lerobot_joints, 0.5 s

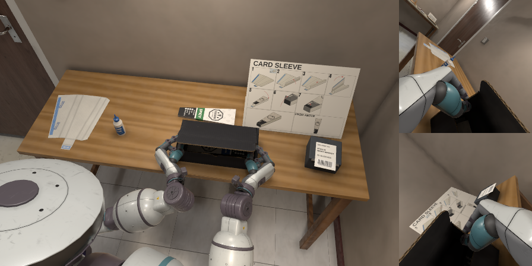R joints 25 18 -3 125 -14 -41 114, 727 -257 100, 85 49 -17, 50 -87 0, 0, tips 21 47 153, 25 66 155, 9 56 78. L joints 45 11 -53 118 -65 -101 148, 656 34 105, 98 -2 -18, -2 -100 0, 0, tips 22 -47 153, 26 -65 155, 9 -55 79. Torso joints 402. Base. Camera 73 -336 1082, 53 25 -81, 39 -92 -3
{"right_j1.pos": 25.4, "right_j2.pos": 17.8, "right_j3.pos": -3.4, "right_j4.pos": 124.5, "right_j5.pos": -14.4, "right_j6.pos": -41.2, "right_j7.pos": 114.1, "right_grip.pos": 0, "right_thumb_x.pos": 21.0, "right_thumb_y.pos": 47.1, "right_thumb_z.pos": 152.8, "right_index_x.pos": 24.9, "right_index_y.pos": 66.0, "right_index_z.pos": 154.7, "right_middle_x.pos": 8.8, "right_middle_y.pos": 56.1, "right_middle_z.pos": 78.3, "left_j1.pos": 45.5, "left_j2.pos": 11.1, "left_j3.pos": -53.1, "left_j4.pos": 118.1, "left_j5.pos": -64.7, "left_j6.pos": -100.7, "left_j7.pos": 147.5, "left_grip.pos": 0, "left_thumb_x.pos": 22.5, "left_thumb_y.pos": -47.2, "left_thumb_z.pos": 153.2, "left_index_x.pos": 26.0, "left_index_y.pos": -65.2, "left_index_z.pos": 154.9, "left_middle_x.pos": 8.9, "left_middle_y.pos": -55.2, "left_middle_z.pos": 79.2, "t1.pos": 402.1, "forward.pos": 0.0, "left.pos": 0.0, "turn_left.pos": 0.0}

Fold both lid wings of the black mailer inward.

{"right_j1.pos": 25.7, "right_j2.pos": 18.3, "right_j3.pos": -3.8, "right_j4.pos": 124.4, "right_j5.pos": -13.7, "right_j6.pos": -41.7, "right_j7.pos": 113.8, "right_grip.pos": 0, "right_thumb_x.pos": 24.0, "right_thumb_y.pos": 69.1, "right_thumb_z.pos": 144.0, "right_index_x.pos": 29.2, "right_index_y.pos": 44.2, "right_index_z.pos": 145.5, "right_middle_x.pos": 8.8, "right_middle_y.pos": 56.1, "right_middle_z.pos": 78.2, "left_j1.pos": 45.5, "left_j2.pos": 11.1, "left_j3.pos": -53.0, "left_j4.pos": 118.0, "left_j5.pos": -64.0, "left_j6.pos": -100.5, "left_j7.pos": 147.2, "left_grip.pos": 4, "left_thumb_x.pos": 22.8, "left_thumb_y.pos": -36.4, "left_thumb_z.pos": 151.9, "left_index_x.pos": 24.5, "left_index_y.pos": -73.0, "left_index_z.pos": 156.0, "left_middle_x.pos": 8.2, "left_middle_y.pos": -53.9, "left_middle_z.pos": 88.1, "t1.pos": 401.9, "forward.pos": 0.0, "left.pos": 0.1, "turn_left.pos": 0.0}
